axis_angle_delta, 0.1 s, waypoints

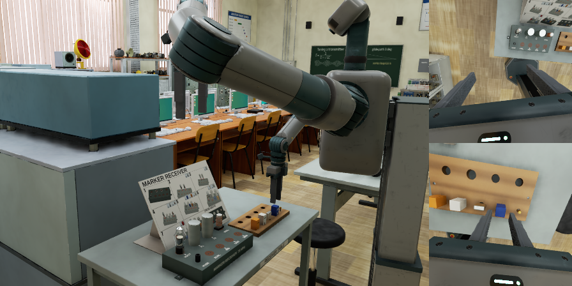R 351 -392 98, 0 0 -100, -24 -97 0, 42. L 454 299 580, 0 0 -100, 0 -100 0, 128. Base. Camera 28 1200 709, 36 -91 -21, -93 -37 2

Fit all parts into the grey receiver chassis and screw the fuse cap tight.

right position: 0.0 0.0 -2.2; rotation: -0.86 0.51 0.10 0.2
left position: 0.0 0.1 0.0; rotation: -0.58 -0.80 -0.16 0.1
base: 0.0 0.0 0.0
